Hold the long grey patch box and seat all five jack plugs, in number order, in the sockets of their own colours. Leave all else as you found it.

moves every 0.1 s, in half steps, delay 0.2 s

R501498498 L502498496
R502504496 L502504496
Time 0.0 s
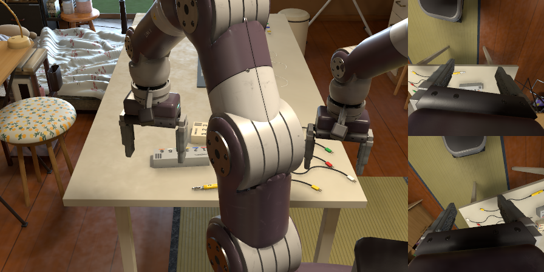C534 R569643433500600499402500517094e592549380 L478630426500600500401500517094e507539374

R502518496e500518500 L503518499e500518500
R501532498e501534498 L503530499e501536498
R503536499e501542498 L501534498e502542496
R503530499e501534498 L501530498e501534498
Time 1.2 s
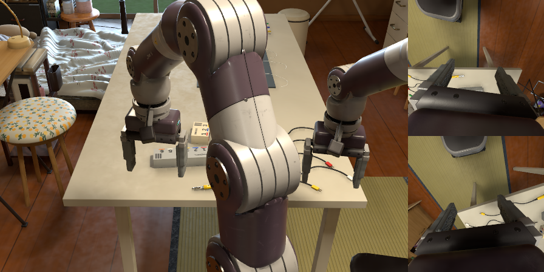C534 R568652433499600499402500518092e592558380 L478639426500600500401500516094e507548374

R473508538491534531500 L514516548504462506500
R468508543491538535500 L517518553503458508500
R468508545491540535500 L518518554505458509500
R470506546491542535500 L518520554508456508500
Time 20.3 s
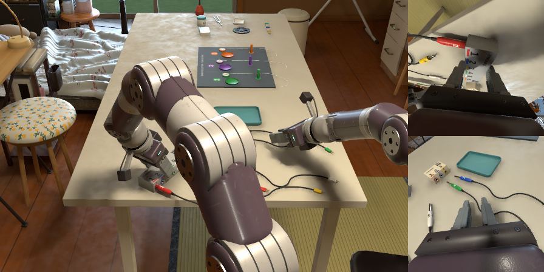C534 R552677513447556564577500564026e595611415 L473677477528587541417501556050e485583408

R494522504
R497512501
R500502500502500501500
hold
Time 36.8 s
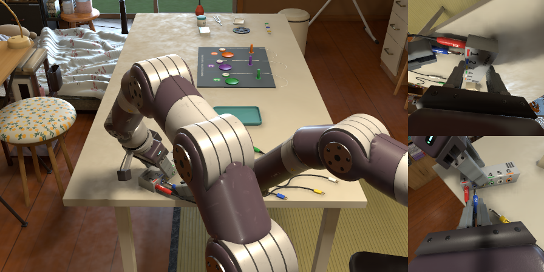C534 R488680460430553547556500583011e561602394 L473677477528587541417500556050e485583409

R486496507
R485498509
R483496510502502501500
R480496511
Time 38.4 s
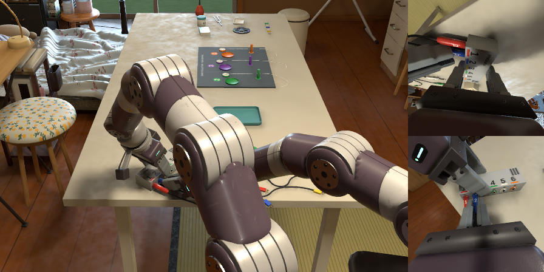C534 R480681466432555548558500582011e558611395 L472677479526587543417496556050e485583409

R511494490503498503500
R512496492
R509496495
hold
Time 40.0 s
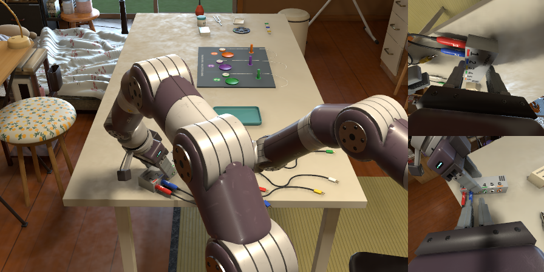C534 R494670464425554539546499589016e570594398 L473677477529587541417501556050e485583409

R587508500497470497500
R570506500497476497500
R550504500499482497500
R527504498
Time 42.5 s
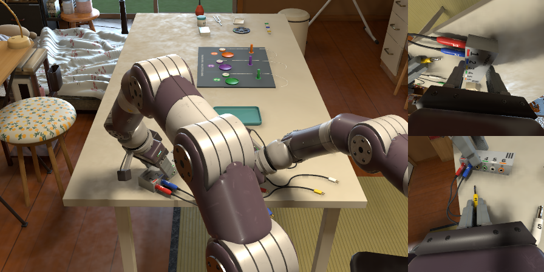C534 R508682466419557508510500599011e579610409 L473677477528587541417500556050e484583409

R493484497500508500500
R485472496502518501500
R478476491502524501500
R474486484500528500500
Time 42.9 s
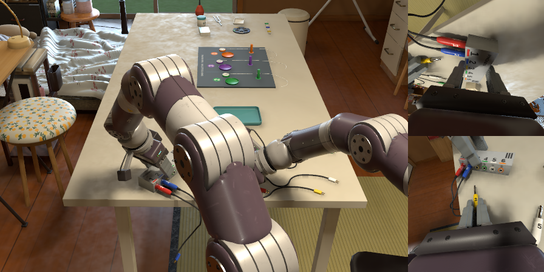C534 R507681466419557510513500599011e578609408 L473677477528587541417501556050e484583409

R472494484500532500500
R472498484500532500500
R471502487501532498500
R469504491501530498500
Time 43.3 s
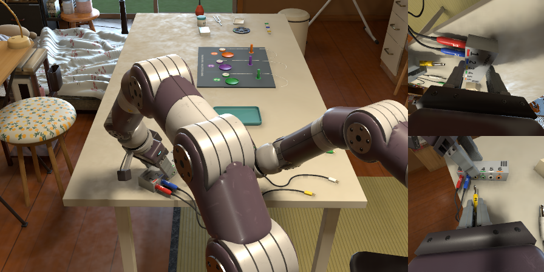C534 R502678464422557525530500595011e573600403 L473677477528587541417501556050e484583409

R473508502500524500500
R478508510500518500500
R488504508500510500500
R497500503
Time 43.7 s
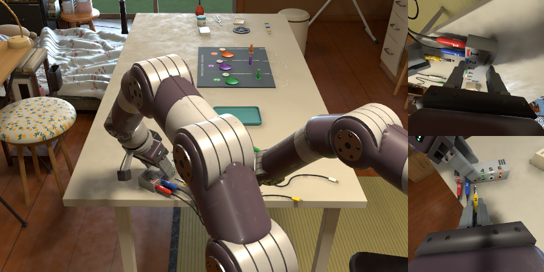C534 R495680462431558543553500585011e566599397 L473677477528587541417501556050e485583409

hold
hold
hold
hold
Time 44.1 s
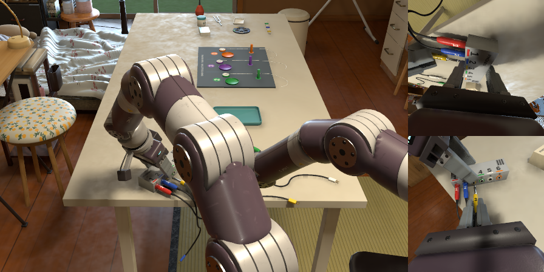C534 R493681463433558546557500582011e564601396 L473677477528587541417501556050e485583409

hold
hold
hold
hold
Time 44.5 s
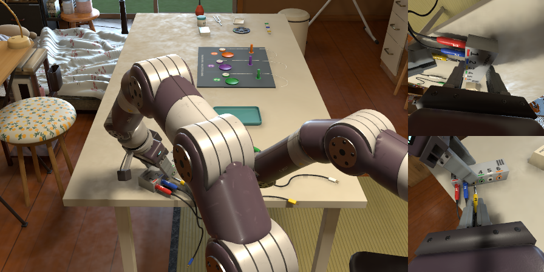C534 R493681463433558546557500582011e564601396 L473677477528587541417501556050e485583409

hold
hold
hold
hold
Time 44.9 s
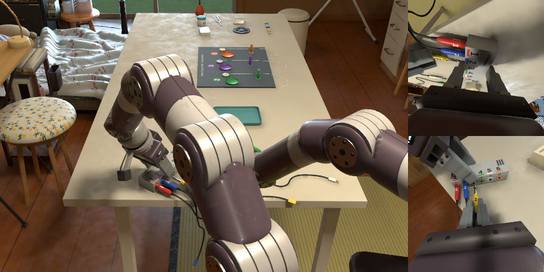C534 R493681463433558546557500582011e564601396 L473677477528587541417501556050e485583409

hold
hold
hold
hold
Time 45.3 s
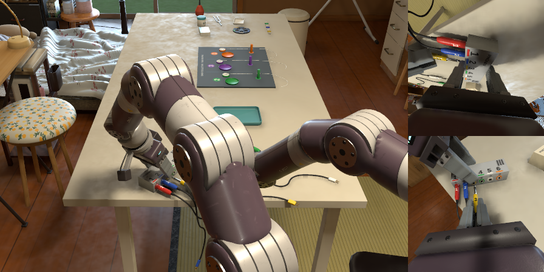C534 R493681463433558546557500582011e564601396 L473677477528587541417501556050e485583409

hold
hold
hold
hold
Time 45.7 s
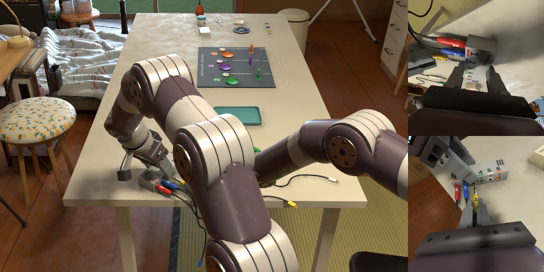C534 R493681463433558546557500582011e564601396 L473677477528587541417501556050e485583409

hold
hold
hold
hold
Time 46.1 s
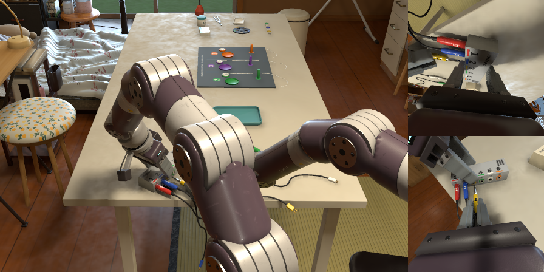C534 R493681463433558546557500582011e564601396 L473677477528587541417501556050e485583409

hold
hold
hold
hold
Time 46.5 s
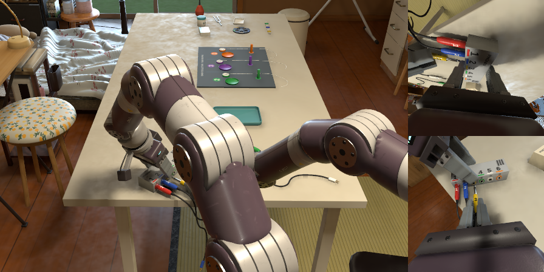C534 R493681463433558546557500582011e564601396 L473677477528587541417501556050e485583409

hold
hold
hold
hold
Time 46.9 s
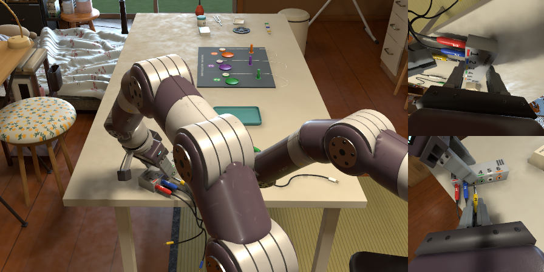C534 R493681463433558546557500582011e564601396 L473677477528587541417501556050e485583409

hold
hold
hold
hold
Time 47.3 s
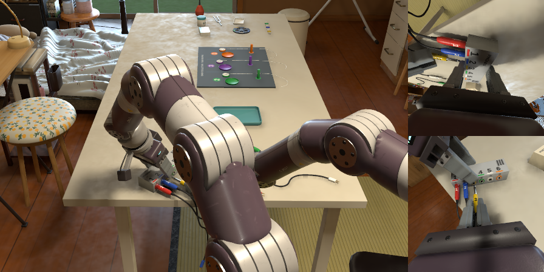C534 R493681463433558546557500582011e564601396 L473677477528587541417501556050e485583409

hold
hold
hold
hold
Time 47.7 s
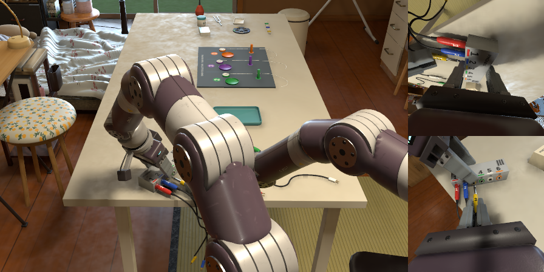C534 R493681463433558546557500582011e564601396 L473677477528587541417501556050e485583409

hold
hold
hold
hold
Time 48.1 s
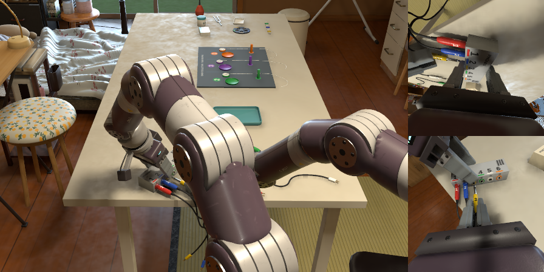C534 R493681463433558546557500582011e564601396 L473677477528587541417501556050e485583409

hold
hold
hold
hold
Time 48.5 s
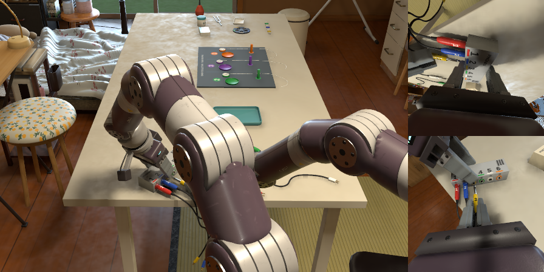C534 R493681463433558546557500582011e564601396 L473677477528587541417500556050e485583409

hold
hold
hold
hold
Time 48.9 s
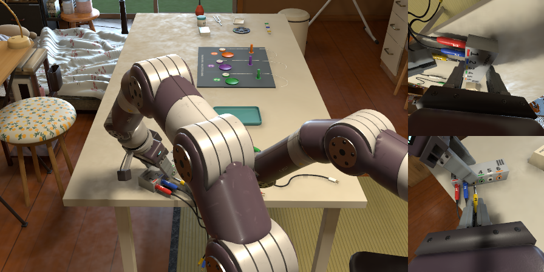C534 R493681463433558546557500582011e564601396 L473677477528587541417500556050e485583409

hold
hold
hold
hold
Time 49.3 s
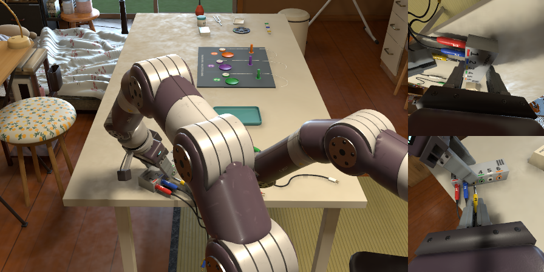C534 R493681463433558546557500582011e564601396 L473677477528587541417500556050e485583409

hold
hold
R496498500500496500500
R490498502498492499500
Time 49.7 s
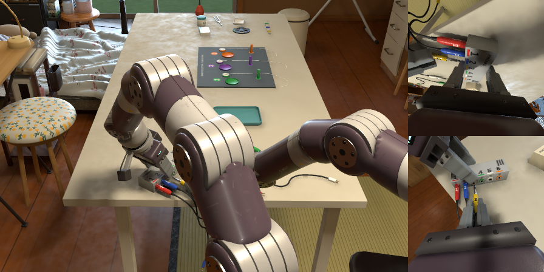C534 R493681463433558546557500582011e564601396 L473677477528587541417500556050e485583409

R489498506
R491498507
R491498507
R491498507
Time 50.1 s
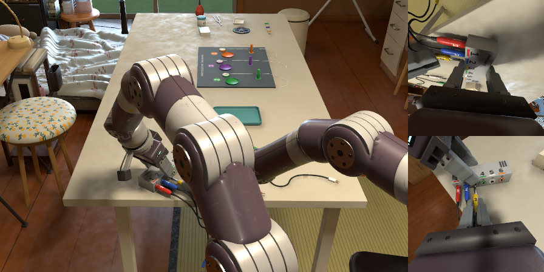C534 R491681464432559543554500584011e564603397 L473677477528587541417501556050e485583409

R493496501
R498496499
hold
hold
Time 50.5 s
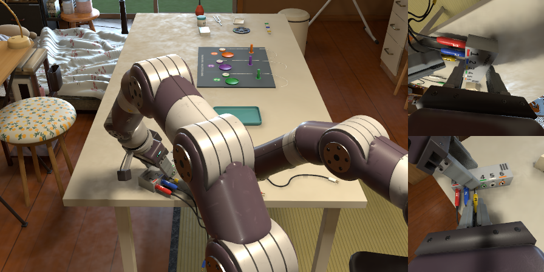C534 R489681466432559543554500584011e563605398 L473677477528587541417501556050e485583409

R495498502
R489496506
R483496508
R480496511
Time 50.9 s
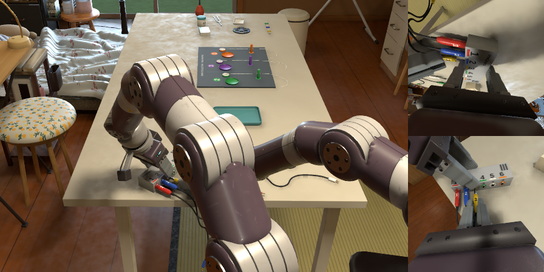C534 R489681466432559543554500584011e563605398 L473677477528587541417500556050e485583409

R478498510
R477496512
R477494514
R480494511
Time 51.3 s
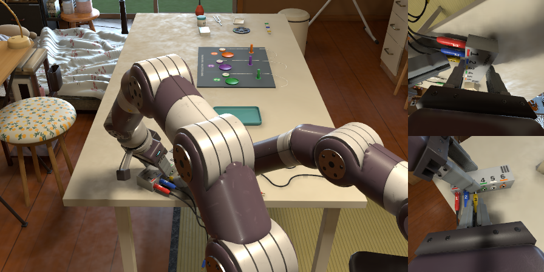C534 R486681469432560543554500584011e561609398 L472677478526587543417498555050e485583408

R486494507
hold
hold
hold
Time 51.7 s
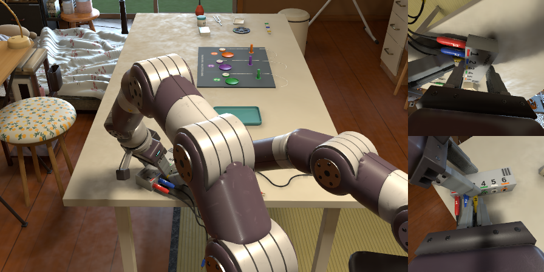C534 R483681471433560543554500584011e561613398 L471677479525587543416497555050e485583408

R500494496
R508494491
R511496490
R511496490
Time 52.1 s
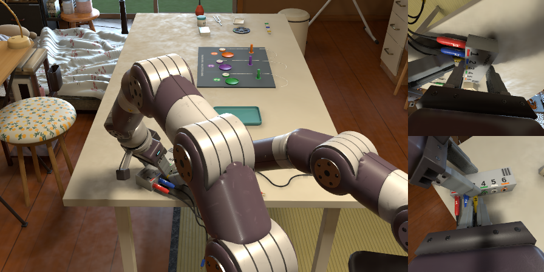C534 R483681471433560543554500584011e561612398 L471677479525587543417497555050e485582408

R508498492
hold
hold
hold
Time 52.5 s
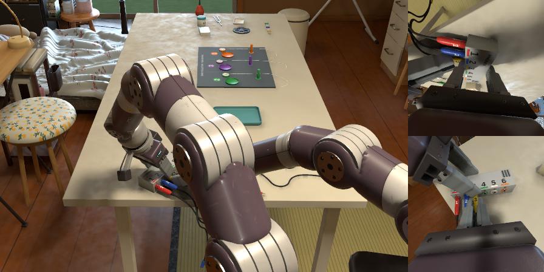C534 R485681469432559544554500584011e561609398 L473677477528587541417501556050e485583409

R503498497500498500510
R501496498500498500504
R507484494
R518468493
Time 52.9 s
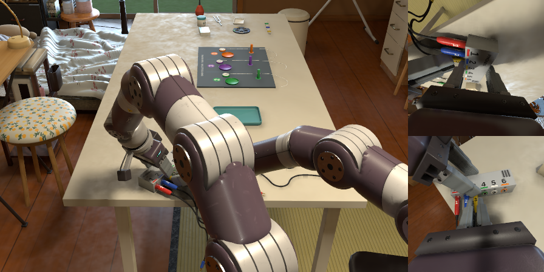C534 R485681469432559544554500584011e561610398 L473677477528587541417501556050e485583409

R539464501500502500500
R555468513
R577474529499502502500
R594476540501504503500
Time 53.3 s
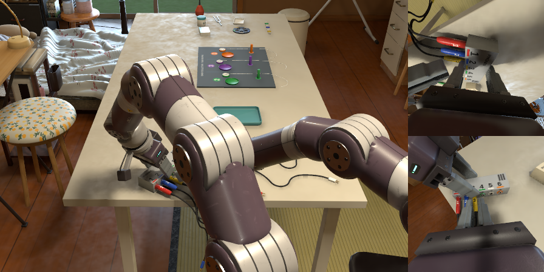C534 R489675469432558544554500584015e564603398 L473677477528587541417501556050e485583409

R600478545502504501500
R600482545502504501525
R598490544502506501500
R595494543
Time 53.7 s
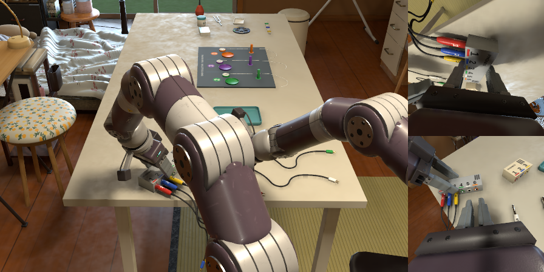C534 R507670477432557546556500583015e574595402 L473677477528587541417501556050e484583409

R590498543500504500500
R590500543501506503500
R589502540
R586502539502504501500
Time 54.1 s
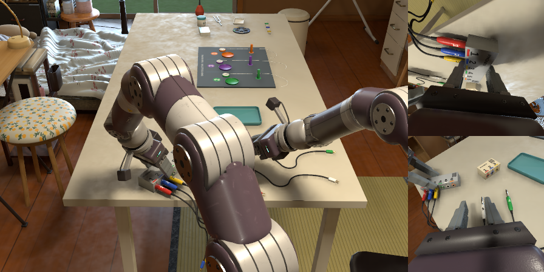C534 R528669487433556549559500581040e586594407 L473677477528587541417501556050e484583409

R569502532502504501500
R548502521
R526498511
R508500501500502500500
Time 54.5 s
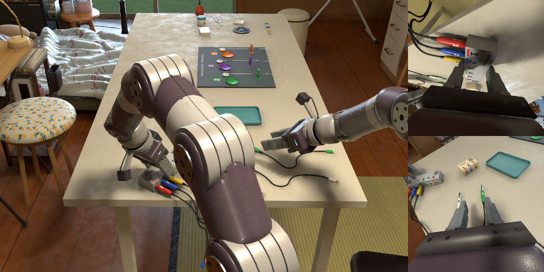C534 R546670496434555551561500579040e596597411 L473677477528587541417501556050e484583409

R501498498
hold
hold
hold
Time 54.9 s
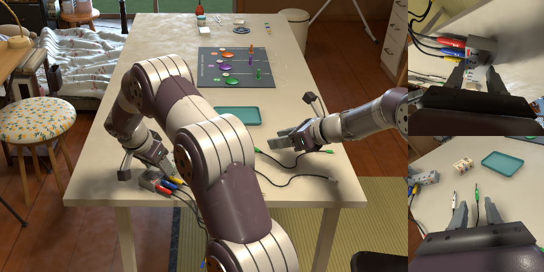C534 R549670497434555552562500579040e598598412 L473677477528587541417501556050e484583409

R486508512500502500486
R468520523500506500500
R458526532502508501500
R455530533502508501500
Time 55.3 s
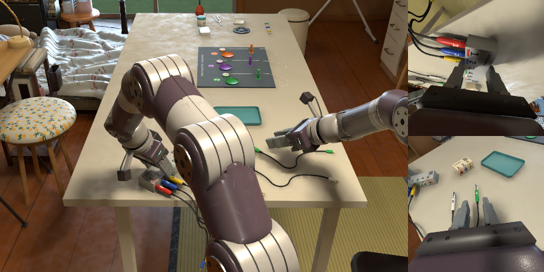C534 R547671499435555552563500578026e597600412 L473677477528587541417500556050e484583409

R465528526502506501500
R477526518502504501500
R487526510
R494524504
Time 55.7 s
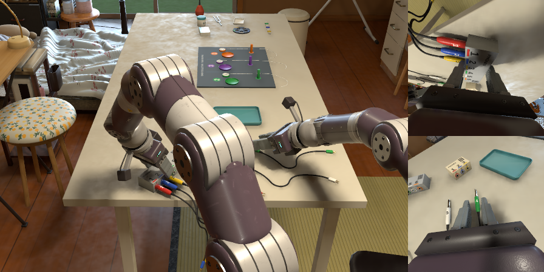C534 R538678506437555555566500575026e591614414 L473677477528587541417501556050e484583409

R497514501
hold
R501500498
R503500499500502500474
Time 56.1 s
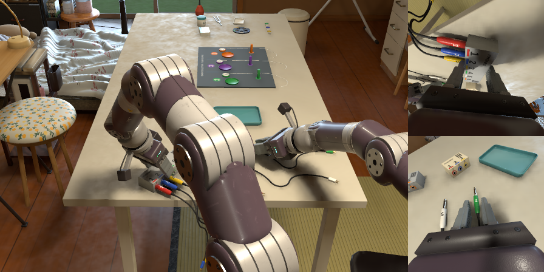C534 R537682507437554556566500575026e590622414 L473677477528587541417501556050e484583409

hold
hold
hold
hold
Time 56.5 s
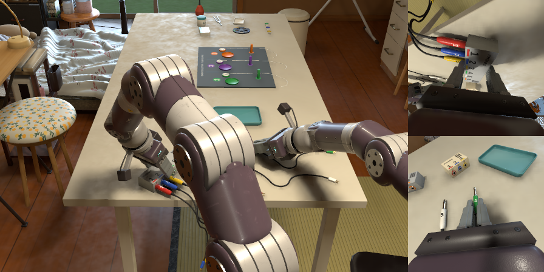C534 R537682507438554556567500574011e590622414 L473677477528587541417501556050e484583409

R502500496
hold
hold
R502478496500498500500
R498458495
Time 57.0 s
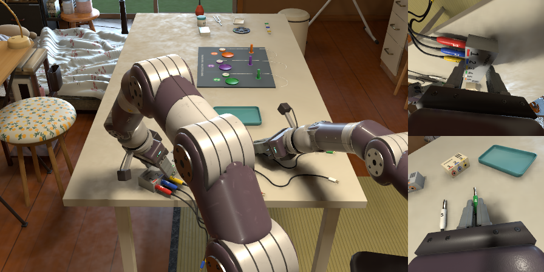C534 R537682507438554557567500574011e590622414 L473677477528587541417501556050e484583409

R487442484500496500500
R475438467
R461436453500496500500
R452438440498494499500
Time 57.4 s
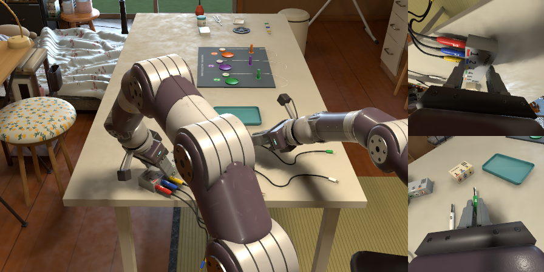C534 R536675506437554556566500575011e589614414 L473677477528587541417501556050e484583409

R446444433498492499500
R440454431
R438476427499494502500
R436502427499492502500
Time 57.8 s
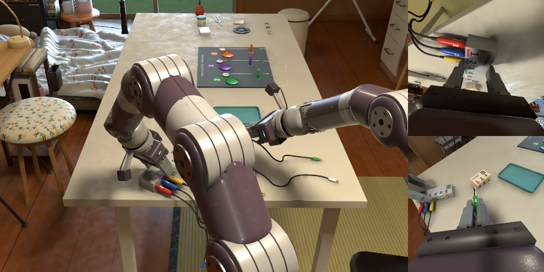C534 R524661493435554553563499578011e584596408 L473677477528587541417500556050e484583409

R439526430500492500500
R443546434500494500500
R447556436497494501500
R451556442499494502500
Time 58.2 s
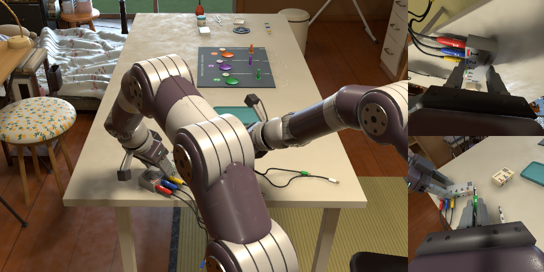C534 R512662480433554550560500580011e577590401 L473677477528587541417500556050e485583409

R459550458500496500500
R466542479500498500500
R474536495
R481528505
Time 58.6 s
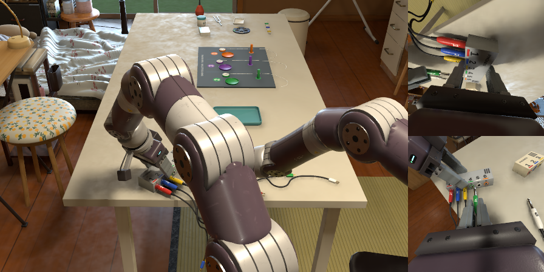C534 R500676468431555547557501582011e570596398 L473677477528587541417501556050e485583409

R491514505
R499504502
hold
hold
